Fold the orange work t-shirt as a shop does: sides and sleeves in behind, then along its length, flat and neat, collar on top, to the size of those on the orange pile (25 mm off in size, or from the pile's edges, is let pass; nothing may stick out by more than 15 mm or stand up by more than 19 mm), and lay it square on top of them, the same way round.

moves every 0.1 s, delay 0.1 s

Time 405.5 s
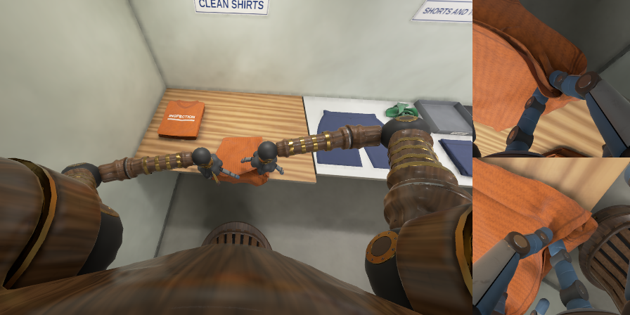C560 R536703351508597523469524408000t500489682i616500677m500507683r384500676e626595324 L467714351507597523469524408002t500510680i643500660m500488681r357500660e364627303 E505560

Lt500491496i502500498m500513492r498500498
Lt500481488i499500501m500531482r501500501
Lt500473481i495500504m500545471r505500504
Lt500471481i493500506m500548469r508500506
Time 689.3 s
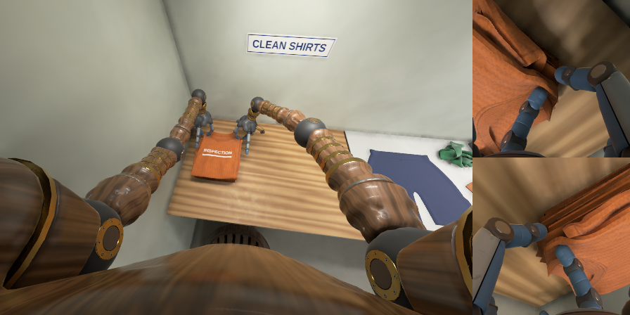C560 R508724419469594488407467484023t500479679i646500658m500521679r354500658e566613338 L443722427495599484403499525022t500520679i641500662m500478679r355500659e431635335 E505560

R505499497t500501500 L497498499500500503500i504500496m501503500
R505499498 L497498498501500503500
R505499498m500497499 L497499498501500503500m500504499
R505498498m500496498 L497499498500500503500m500503498
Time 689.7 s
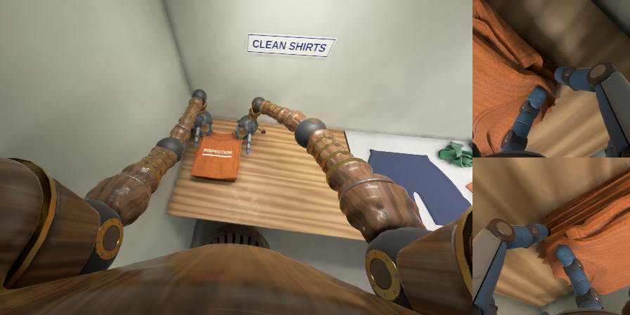C560 R509724419469594488407467484023t500480679i646500658m500523680r354500658e566613338 L441722427492599485403496525021t500520679i645500658m500479680r354500658e431635335 E505560

R505498497m500495498 L497498499500500503500m500504498
R505499497m500494498 L496499499501500503500
R504499498m500493497 L497499499m500504498
R504498498 L497499498500500501500
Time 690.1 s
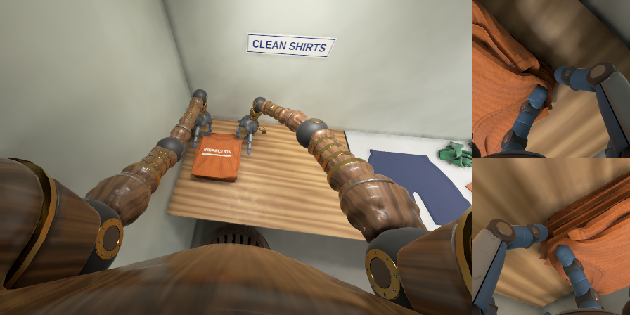C560 R511724419469594488407467484024t500480679i646500658m499524681r354500658e567613338 L440722427488598486403492525021t500520679i646500657m500479680r354500658e431635335 E505560

Rm501491496
R503499497m501491496 L498499498m500505497
Rm500499500 Lm500501499
Rm500503501
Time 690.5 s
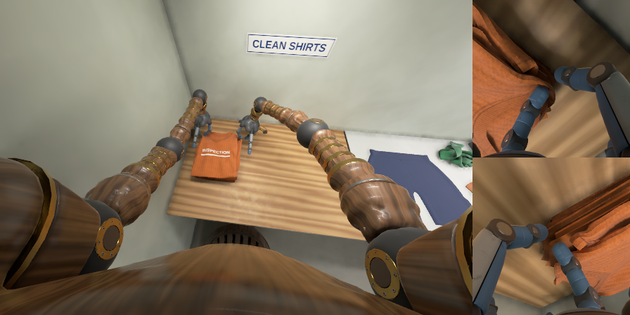C560 R512724419469594488407467484016t500480679i646500658m500515677r354500658e568613338 L439722427487598485404491525017t500520679i646500657m500483678r354500658e431635335 E505560

Rm500504501 Lm500499501
Rm500503501 Lm500498501
hold
hold
R500496497 L501497499
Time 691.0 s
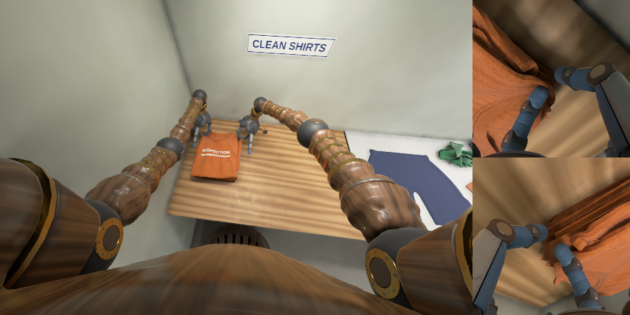C560 R512724419469594488407467484020t500480679i646500658m500519679r354500658e568613338 L439722427487598485404491525019t500520679i646500657m500481678r354500658e431635335 E505560

R501494497 L501495498
R501492498 L501492498
R501491498 L501491498
R501489497 L502489498
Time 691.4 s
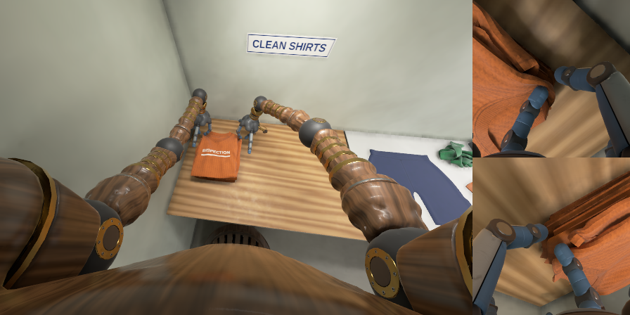C560 R512722419469594488407467484020t500480679i646500658m500519679r354500658e570612338 L439720427487598485404491525020t500520679i646500657m500480679r354500658e431635335 E505560

R501488497 L502489498
R501488498e497493504 L502489498
R501489498 L502489498
R501490498 L502489499
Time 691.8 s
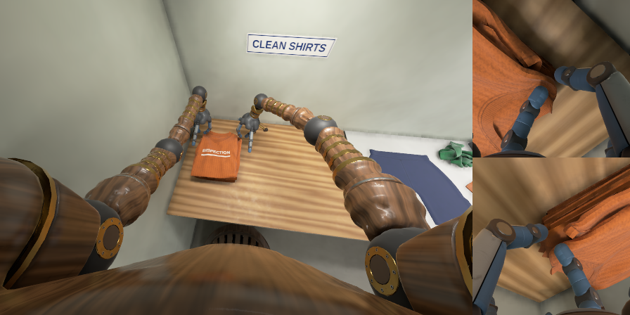C560 R512718419469594488407468484020t500480679i646500658m500519679r354500658e574610339 L439716427487598485404491525020t500520679i646500657m500480679r354500658e430636334 E505560

R500491498 L502490498
R501491498 L501492498
R501493498 L501494499
R501496498 L501496499
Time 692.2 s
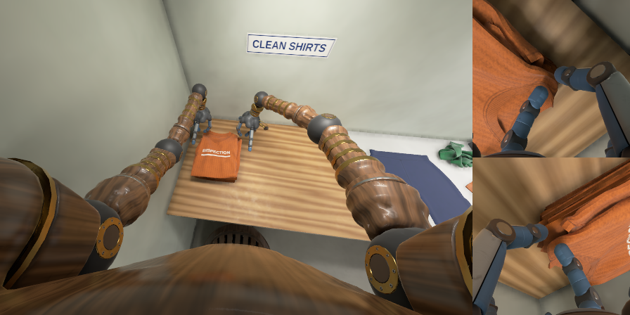C560 R512714419469594488407467484020t500480679i646500658m500519679r354500658e576608339 L440712427487598485404491525020t500520679i646500657m500480679r354500658e430636334 E505560

hold
hold
R500498497
R500498495
R501498494
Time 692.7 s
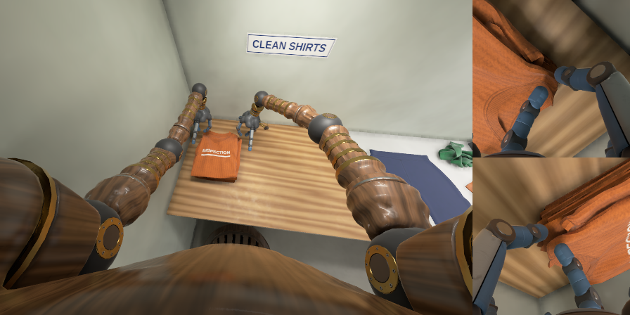C560 R512714419469594488407467484020t500480679i646500658m500519679r354500658e577608339 L440712427487598485404491525020t500520679i646500657m500480679r354500658e430635334 E505560

R501499493
R502500492
R501501492
R501501492
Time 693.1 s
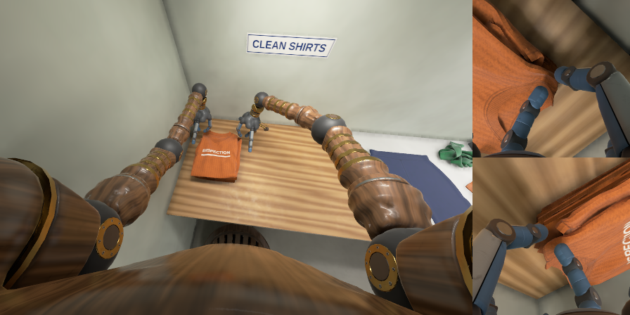C560 R512714416469594488407467484020t500480679i646500658m500519679r354500658e580609338 L440712427487598485404491525020t500520679i646500657m500480679r354500658e430635334 E505560

R500503492
R500505494
R500506494
R500507494
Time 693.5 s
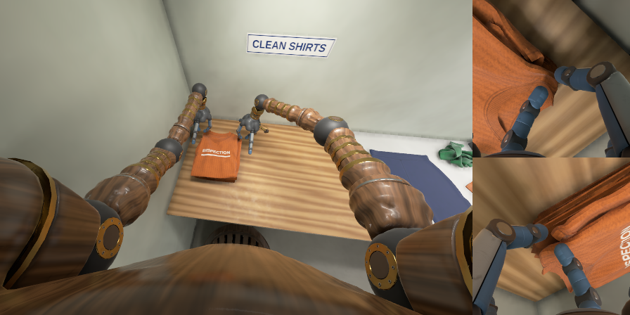C560 R512716414469594488407467484020t500480679i646500658m500519679r354500658e582610337 L440712427487598485404491525020t500520679i646500657m500480679r354500658e430635334 E505560

R500508495
R500509496
R499510497e486503501
R499509497
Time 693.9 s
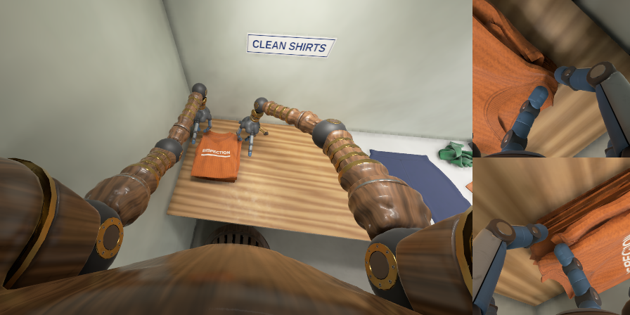C560 R512720412469594488407467484020t500480679i646500658m500519679r354500658e581612336 L440712427487598485404491525020t500520679i646500657m500480679r354500658e430635334 E505560

R500508498
R499507498
R500505498
R500503498
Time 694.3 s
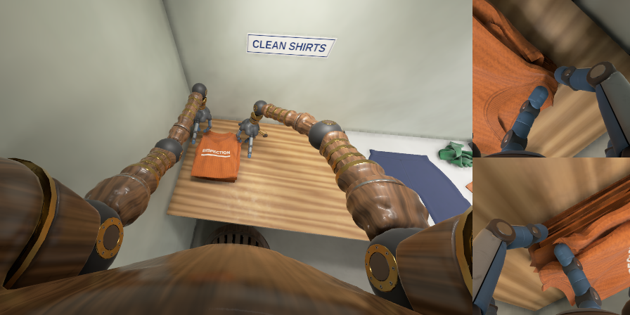C560 R511724412469594488407467484020t500480679i646500658m500519679r354500658e578614336 L440712427487598485404491525020t500520679i646500657m500480679r354500658e430635334 E505560

hold
hold
Rm499502501
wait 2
R501498497m499502502
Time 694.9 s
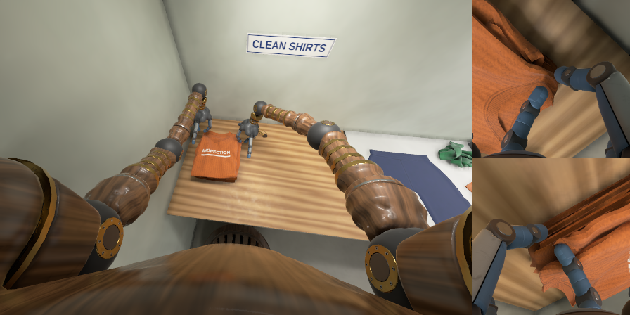C560 R511725413469594488407467484019t500480679i646500658m501519678r354500658e578614337 L440712428487598485404491525020t500520679i646500657m500480679r354500658e430635335 E505560

R501494497
R500489498
R500485497
R501484496m500499499
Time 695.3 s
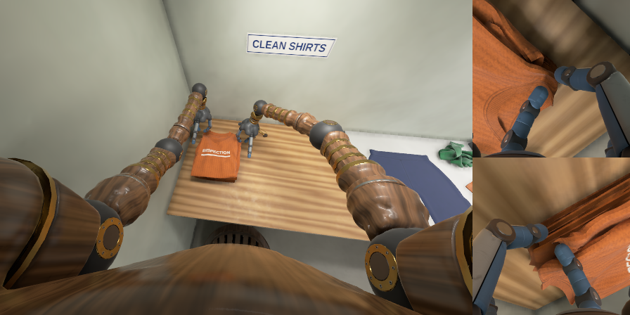C560 R511723412469594488407467484021t500480679i646500658m500521680r354500658e580613336 L440712427487598485404491525020t500520679i646500657m500480679r354500658e430635334 E505560

R501485495
R500487495
R499489495
R500491495e500495503
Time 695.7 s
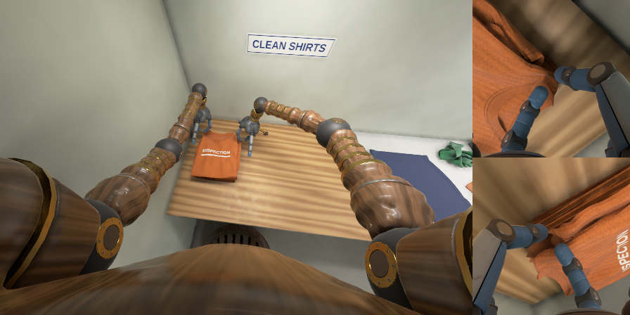C560 R511717411469594488407468484020t500480679i646500658m500520679r354500658e585610337 L440712427487598485404491525020t500520679i646500657m500480679r354500658e430635334 E505560

R501493496
hold
hold
hold
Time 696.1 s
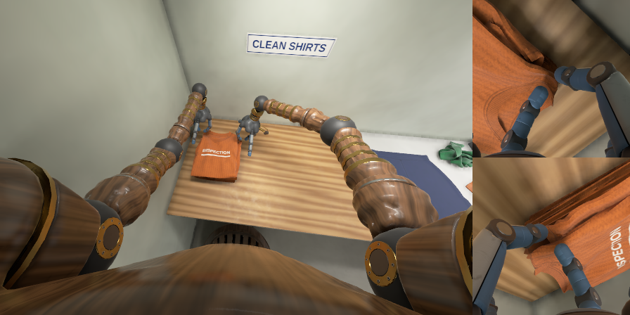C560 R511714410469594488407467484020t500480679i646500658m500520679r354500658e588608337 L440712427487598485404491525020t500520679i646500657m500480679r354500658e430635334 E505560

R500499498
Rt500497500m500503500
R498498500t500492500m500508500
R496497503t500491500m500510500
R494497505m500507500
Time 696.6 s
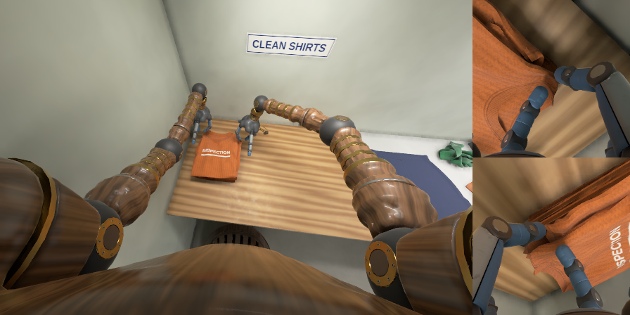C560 R510714410469594488407467484030t500475679i646500658m500524679r354500658e587608337 L440712427487598485404491525020t500520679i646500657m500480679r354500658e430635334 E505560

R494497506t500497500
R493497506
R492498506
R492500506
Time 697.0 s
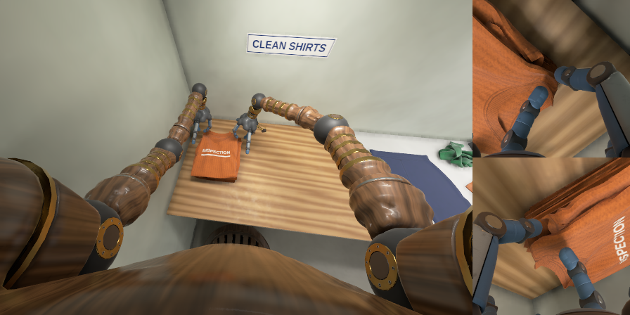C560 R507713413469594488407467484039t500470679i646500658m500529679r354500658e582608338 L440712427487598485404491525020t500520679i646500657m500480679r354500658e430635334 E505560

R492501506
R492501506
R493503505
R494505504
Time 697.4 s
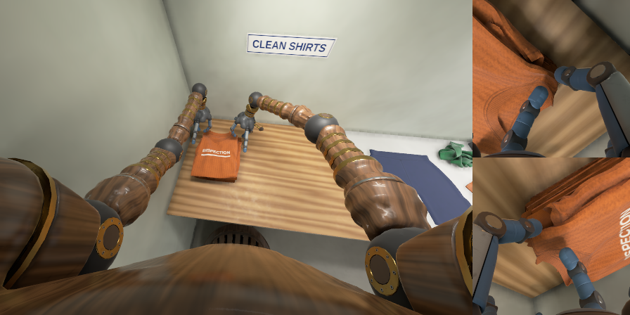C560 R504714417469594487407467484040t500470679i646500658m500529679r354500658e574608340 L440712427487598485404491525020t500520679i646500657m500480679r354500658e430635334 E505560

R495506503
R495506502
R496507501
R498507500
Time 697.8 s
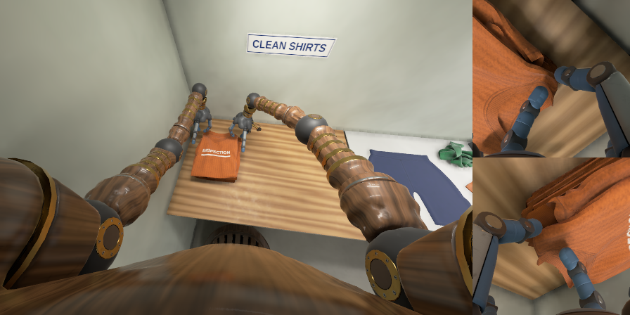C560 R501717419469594487407467484040t500470679i646500658m500529679r354500658e566610340 L440712427487598485404491525020t500520679i646500657m500480679r354500658e430636334 E505560

R499507498
R500506498
R499504498
hold
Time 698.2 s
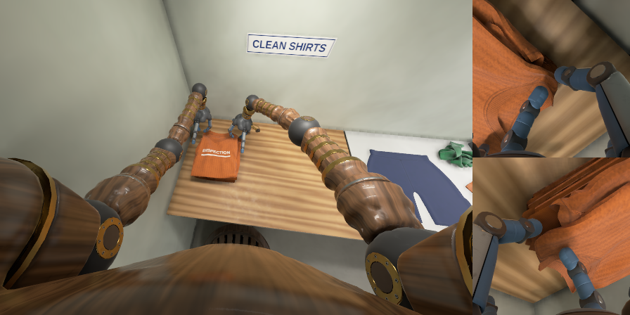C560 R500721420469594488407467484039t500471678i646500658m500529679r354500658e560611339 L440712427487598485404491525020t500520679i646500657m500480679r354500658e430636334 E505560

R501500497
hold
Rt500498501
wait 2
Rt500497501
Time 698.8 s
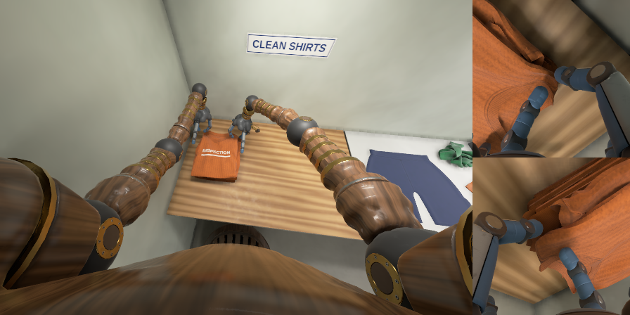C560 R500722420469594488407467484039t500471678i646500658m500529679r354500658e559612339 L440712427487598485404491525020t500520679i646500657m500480679r354500658e430635334 E505560

hold
hold
hold
Rt500498501
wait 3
Rt500497502
hold
Rt500504500m500495500
Rt500506500
R500500496t500506500m500495500
Rt500505500m500495500
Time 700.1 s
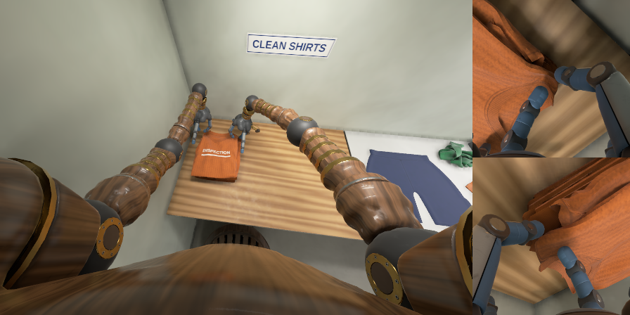C560 R500722420469594488407468484031t500475679i646500658m500526679r354500658e558612339 L440712427487598485404491525020t500520679i646500657m500480679r354500658e430635334 E505560

R500500497t500505500m500495500
R500500497t500505500m500495500
R500500496t500504500m500495500
Rt500504501m500495500
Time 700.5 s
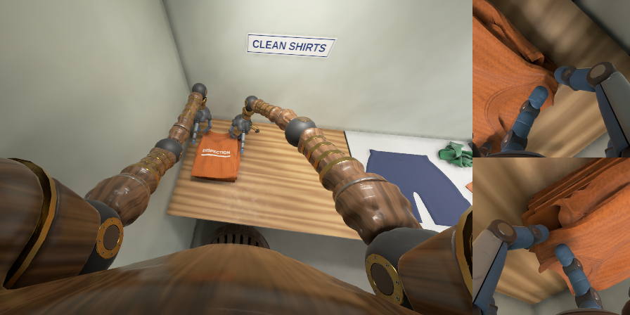C560 R500722420469594488407467484018t500483678i646500658m500520679r354500658e557612339 L440712427487598485404491525020t500520679i646500657m500480679r354500658e430635334 E505560

R501499497t500504501m500494500
R500499497t500504501m500494500
R500500496t500505500m500494499
Rt500505500m500494499
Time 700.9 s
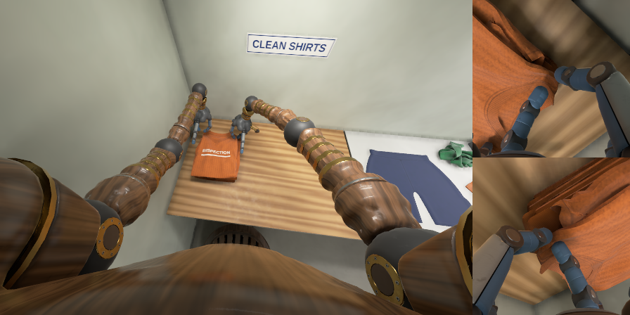C560 R499723420469594488407467484005t500489679i646500658m500514680r354500658e556612339 L440712427487598485404491525020t500520679i646500657m500480679r354500658e430635334 E505560

R500499496t500505500m500494499
R500499496t500505500m500493499
R500500496t500505501m500493500
Rt500511494i497500502m500482490r503500503
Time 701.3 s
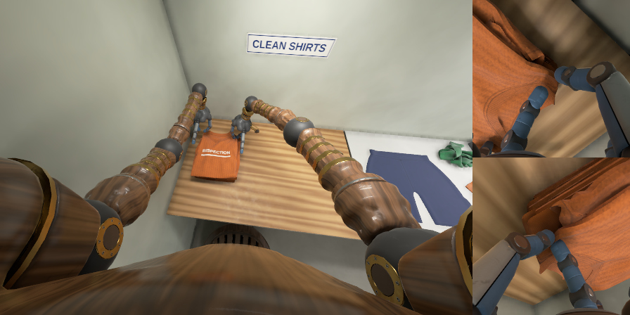C560 R499723420469594488407467484000t500493680i646500658m500513682r354500658e555612339 L440712427487598485404491525020t500520679i646500657m500480679r354500658e430635334 E505560

Rt500522487i493500506m500467478r507500506
Rt500529481i492500506m500457468r507500506
Ri492500506r508500506
Ri492500506r508500506
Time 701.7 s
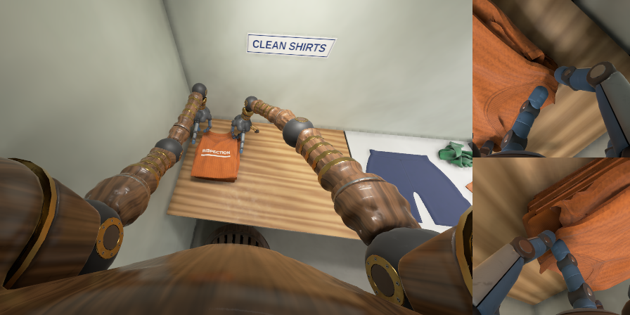C560 R499723420469594488407467484000t500495681i638500664m500513682r360500663e555612339 L440712427487598485404491525020t500520679i646500657m500480679r354500658e430635334 E505560

Ri492500505r508500506
Ri492500505r508500505
Ri492500505r508500505
Ri492500505r507500504
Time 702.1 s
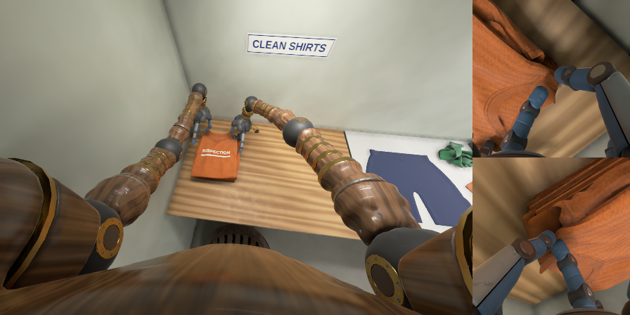C560 R499723420469594488407467484000t500495681i629500670m500513682r371500670e555612339 L440712427487598485404491525020t500520679i646500657m500480679r354500658e430635334 E505560

Ri491500505r507500504
Ri492500504r506500503
Ri494500503r505500502
R501498495i496500502r504500502
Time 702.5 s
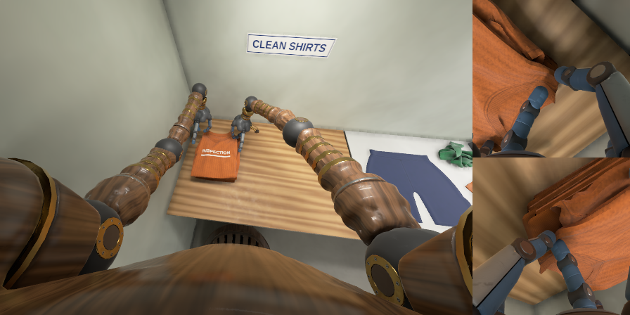C560 R499723420469594488407467484000t500495681i619500676m500513682r379500675e555612339 L440712427487598485404491525020t500520679i646500657m500480679r354500658e430635334 E505560

R501497495r504500502
R502495496r504500502
R502493496
R503491496500501500500
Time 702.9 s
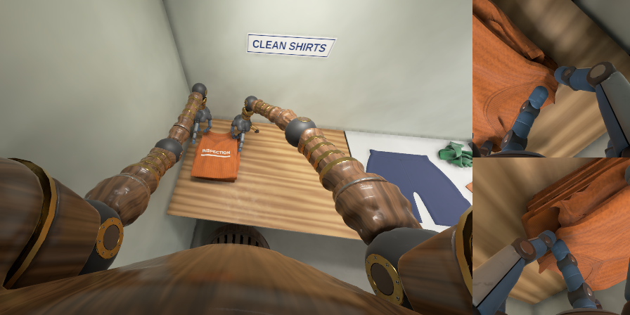C560 R499722419469594488407467484000t500495681i616500677m500513682r384500677e557612339 L440712427487598485404491525020t500520679i646500657m500480679r354500658e430635334 E505560

R503490496
R504490496500501500500
R505490496500501500500e505495503
R506491496500501500500e507495501
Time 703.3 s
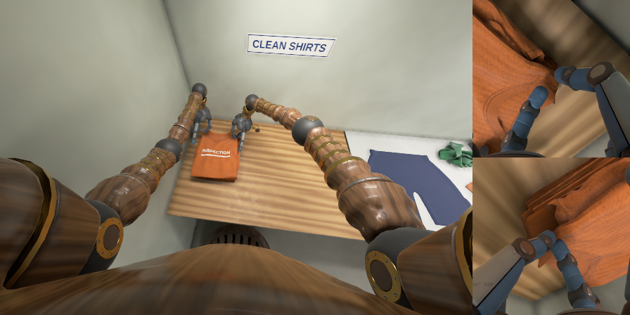C560 R500719419469594488406468486000t500495681i616500677m500513682r384500677e563611339 L440712427487598485404491525020t500520679i646500657m500480679r354500658e430635334 E505560

R507492496500502501500e507497501
R507494495e506499500
R507494495500502500500
R506496495
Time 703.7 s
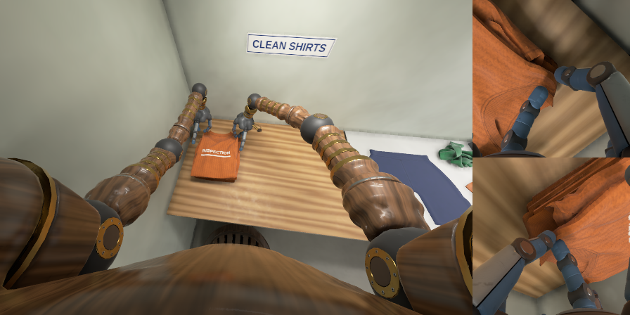C560 R503716418468594489406467488000t500495681i616500677m500513682r384500677e570609340 L440712427487598485404491525020t500520679i646500657m500480679r354500658e430635334 E505560

R505497496499502500500
R504498497
R503498497500501500500
hold
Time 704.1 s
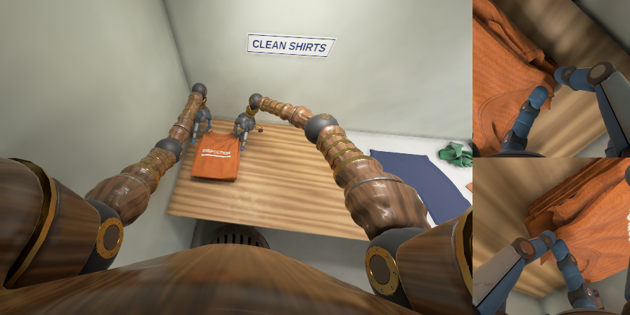C560 R504716417468594489406467490000t500495681i616500677m500513682r384500677e574609340 L440712427487598485404491525020t500520679i646500657m500480679r354500658e430635334 E505560

hold
hold
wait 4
R502499498
R504499498
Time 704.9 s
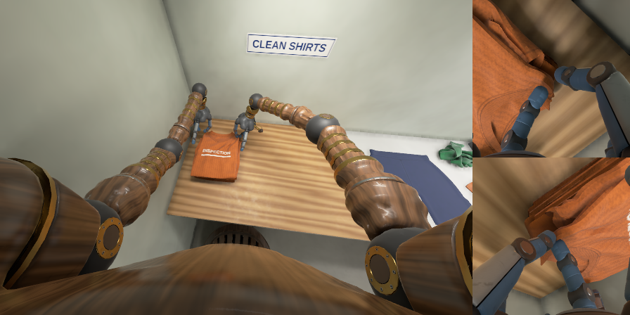C560 R505715417469594490406468491000t500495681i616500677m500513682r384500677e575609339 L440712427487598485404491525020t500520679i646500657m500480679r354500658e430635334 E505560

R505499498
R505500498
R505501498
R505502498
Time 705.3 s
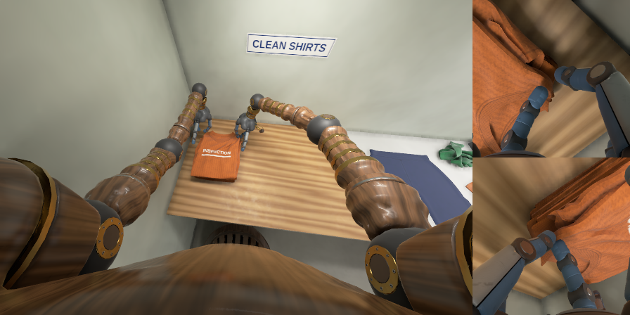C560 R506716417468594490406468491000t500495681i616500677m500513682r384500677e576609339 L440712427487598485404491525020t500520679i646500657m500480679r354500658e430635334 E505560

R505503498
R504505498
R503505498
R501506498
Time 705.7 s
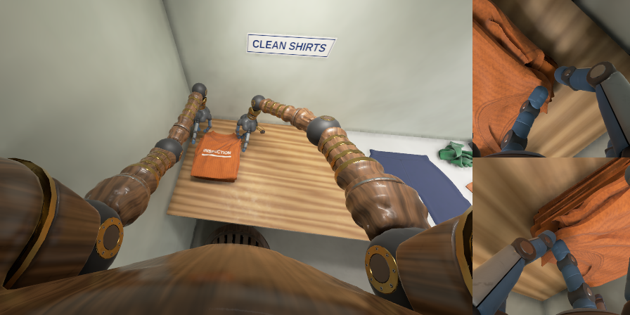C560 R508718417468594489406467491000t500495681i616500677m500513682r384500677e576610339 L440712427487598485404491525020t500520679i646500657m500480679r354500658e430635334 E505560

R501505499
R500505498
R501503498
R501502498
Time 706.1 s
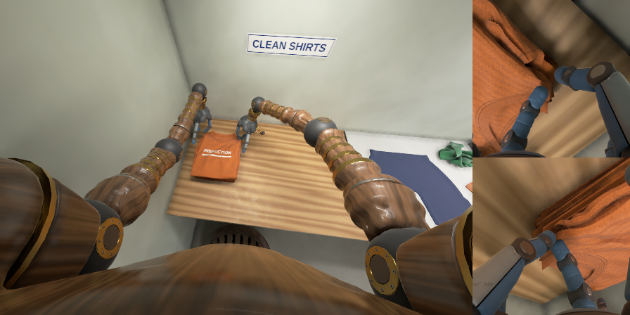C560 R508721417468594489406467491000t500495681i616500677m500513682r384500677e574612338 L440712427487598485404491525020t500520679i646500657m500480679r354500658e430635334 E505560

R501500499
hold
hold
hold
L501498495t500505500m500495500
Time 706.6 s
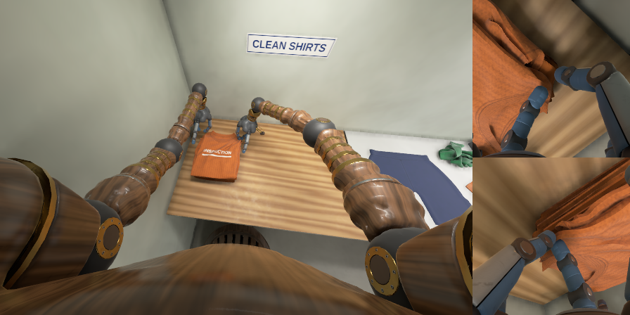C560 R508722417468594489406467491000t500495681i616500677m500513682r384500677e573612338 L440712427487598485404491525020t500520679i646500657m500480679r354500658e430635334 E505560

R500499498 L501498492500500499500t500510500m500490500
L501498490500499498500t500515500m500485500
L500497489500498497500t500516500m500483501
L500498487500498497500t500517500m500482501
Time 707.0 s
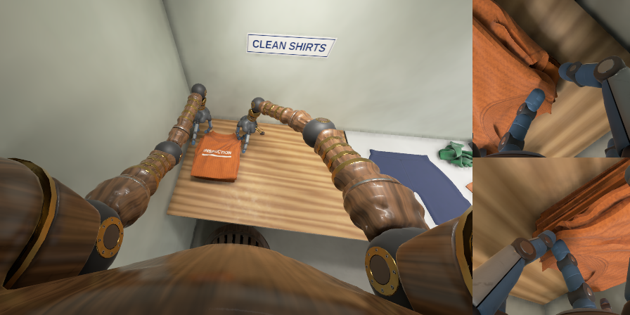C560 R508722417468594489406467491000t500495681i616500677m500513682r384500677e573612338 L440711425489598485403493524038t500530679i646500657m500472678r354500658e429638332 E505560

L501498486500499496500t500512500m500486500
L502499485500499496500t500507500
L501499485500498496500m500496500
L501500485500498496500
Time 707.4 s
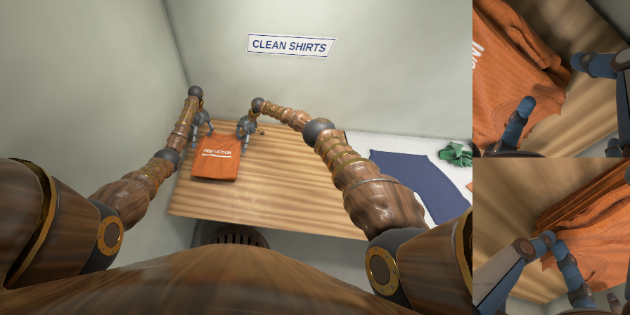C560 R508722417468594490406467491000t500495681i616500677m500513682r384500677e573612338 L441711420495599486402498522073t500547679i646500657m500454679r354500658e427644326 E505560

L502500485500498497500
L501500486500498497500
L501500488500499497500
L501500491500499498500
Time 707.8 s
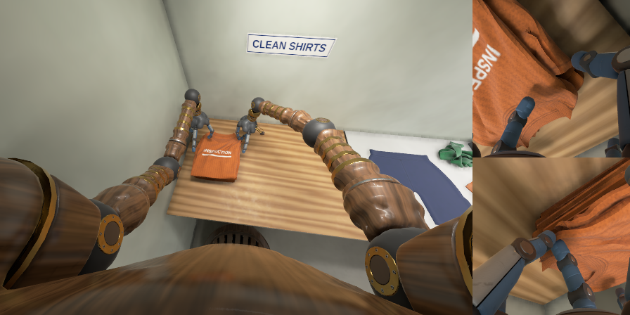C560 R508722417468594490406467491000t500495681i616500677m500513682r384500677e573612338 L441711414500599486402503519076t500548679i646500657m500452679r354500658e426649320 E505560

L502500492499499498500
hold
L500499498500500500500
hold
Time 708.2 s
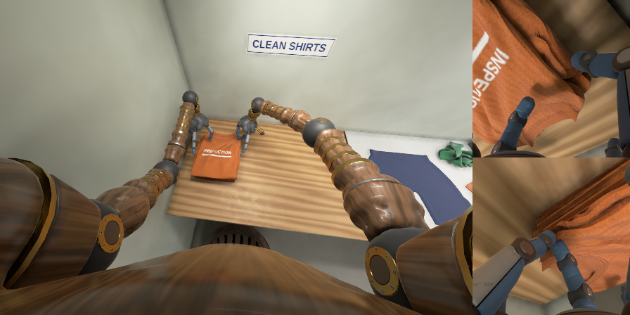C560 R508722417468594490406468491000t500495681i616500677m500513682r384500677e573612338 L442711411504599486402506518076t500548679i646500657m500452679r354500658e425651317 E505560

hold
Lt500512500i501500498m500491500r498500497
Lm500486503r507500506
Li499500500m500486502r512500510
Li496500503m500486502r512500510
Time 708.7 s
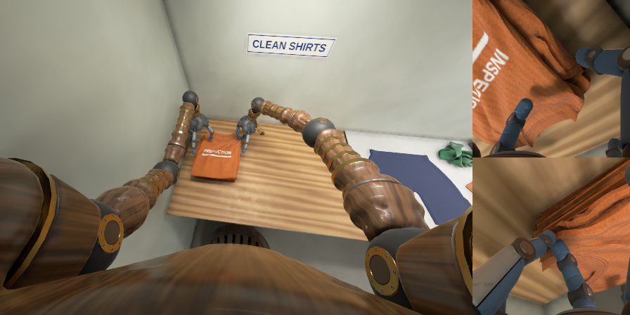C560 R508722417468594490406468491000t500495681i616500677m500513682r384500677e573612338 L442712411503599486402506518092t500557679i646500657m500445680r355500658e425651317 E505560

Li496500503m500486501r513500509
Li496500502m500485500r513500508
Lm500485500r514500508
Lm500485499r514500507
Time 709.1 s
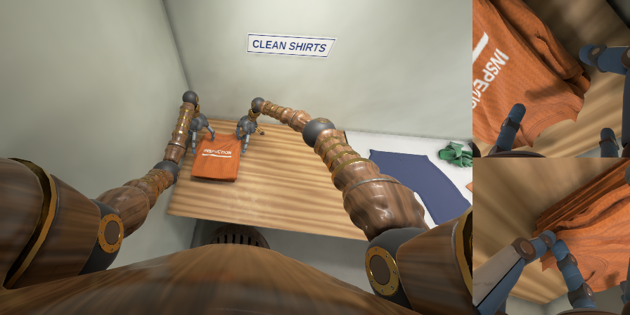C560 R508722417468594490406468491000t500495681i616500677m500513682r384500677e573612338 L442712411503599486402506518113t500560679i641500660m500427682r372500671e425651317 E505560

Lm500485499r514500507
Lm500485498r514500506
Lm500485497r515500505
Lm500485496r515500505
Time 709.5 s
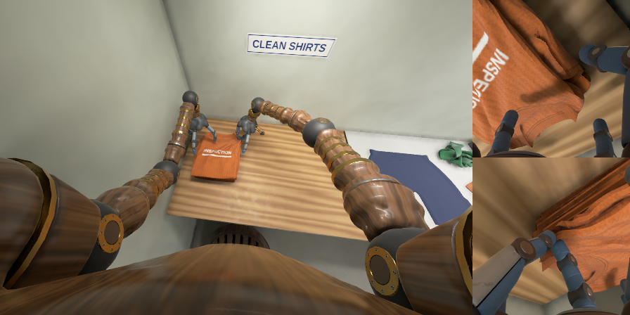C560 R508722417468594490406468491000t500495681i616500677m500513682r384500677e573612338 L442712411503599486402506518131t500559679i638500662m500408681r389500679e425651317 E505560

Lm500486496r515500504
L500499498500498500500m500486495r513500503
L500500497500495500500m500486495r510500502
L499500497501492500500m500486494r507500501
